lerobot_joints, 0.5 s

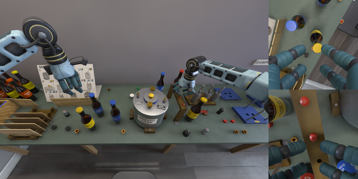R joints 98 48 -107 77 -82 80 130, 554 -304 904, 0 0 -100, 20 98 0, 17, tips 18 -17 109, 19 16 109, -19 16 109, -19 -17 109. L joints 100 60 -77 107 -78 109 -105, 436 260 1072, 0 0 -100, -91 -42 0, 22, tips 19 20 131, 19 -19 131, -19 -19 131, -19 19 131. Torso joints 665. Base. Head 0 45. Camera 135 0 1367, 70 0 -71, 0 -100 0
{"right_j1.pos": 97.7, "right_j2.pos": 47.9, "right_j3.pos": -106.7, "right_j4.pos": 77.2, "right_j5.pos": -82.2, "right_j6.pos": 80.4, "right_j7.pos": 129.5, "right_grip.pos": 15, "right_thumb_x.pos": 18.5, "right_thumb_y.pos": -16.6, "right_thumb_z.pos": 108.9, "right_index_x.pos": 18.6, "right_index_y.pos": 16.1, "right_index_z.pos": 109.1, "right_middle_x.pos": -18.6, "right_middle_y.pos": 16.4, "right_middle_z.pos": 109.2, "right_ring_x.pos": -18.6, "right_ring_y.pos": -16.8, "right_ring_z.pos": 109.1, "left_j1.pos": 100.3, "left_j2.pos": 60.3, "left_j3.pos": -77.1, "left_j4.pos": 107.3, "left_j5.pos": -78.2, "left_j6.pos": 108.8, "left_j7.pos": -105.4, "left_grip.pos": 20, "left_thumb_x.pos": 18.9, "left_thumb_y.pos": 19.6, "left_thumb_z.pos": 131.5, "left_index_x.pos": 18.6, "left_index_y.pos": -19.0, "left_index_z.pos": 130.7, "left_middle_x.pos": -18.6, "left_middle_y.pos": -19.1, "left_middle_z.pos": 130.8, "left_ring_x.pos": -18.6, "left_ring_y.pos": 19.0, "left_ring_z.pos": 130.8, "t1.pos": 665.1, "forward.pos": 0.0, "left.pos": 0.0, "turn_left.pos": 0.0, "pan.pos": -0.1, "tilt.pos": 45.0}

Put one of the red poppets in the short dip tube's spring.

{"right_j1.pos": 95.5, "right_j2.pos": 47.7, "right_j3.pos": -107.5, "right_j4.pos": 77.6, "right_j5.pos": -83.7, "right_j6.pos": 77.5, "right_j7.pos": 130.9, "right_grip.pos": 15, "right_thumb_x.pos": 18.5, "right_thumb_y.pos": -16.7, "right_thumb_z.pos": 109.2, "right_index_x.pos": 18.6, "right_index_y.pos": 16.0, "right_index_z.pos": 108.3, "right_middle_x.pos": -18.6, "right_middle_y.pos": 17.1, "right_middle_z.pos": 108.8, "right_ring_x.pos": -18.6, "right_ring_y.pos": -17.4, "right_ring_z.pos": 108.7, "left_j1.pos": 100.3, "left_j2.pos": 60.3, "left_j3.pos": -77.1, "left_j4.pos": 107.4, "left_j5.pos": -78.2, "left_j6.pos": 108.8, "left_j7.pos": -105.4, "left_grip.pos": 20, "left_thumb_x.pos": 18.9, "left_thumb_y.pos": 19.4, "left_thumb_z.pos": 131.4, "left_index_x.pos": 18.6, "left_index_y.pos": -19.1, "left_index_z.pos": 130.6, "left_middle_x.pos": -18.6, "left_middle_y.pos": -18.5, "left_middle_z.pos": 130.7, "left_ring_x.pos": -18.6, "left_ring_y.pos": 19.1, "left_ring_z.pos": 130.8, "t1.pos": 665.1, "forward.pos": 0.0, "left.pos": 0.0, "turn_left.pos": 0.0, "pan.pos": -0.1, "tilt.pos": 45.0}
